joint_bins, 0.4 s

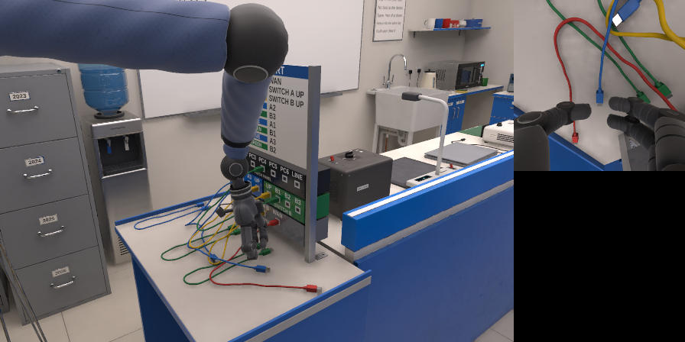R joints 85 34 -121 97 -64 -19 112, 742 -268 863, 12 -20 -97, 74 67 -5, 24, tips 0 -24 159, 15 23 160, -15 23 160. Torso joints 905. Base. Camera 182 -1051 1464, 55 76 -34, 80 -59 -2

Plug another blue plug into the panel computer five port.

123 130 130 120 136 137 113 41 128 128 128 128 128 128 128 128 128 128 128 128 128
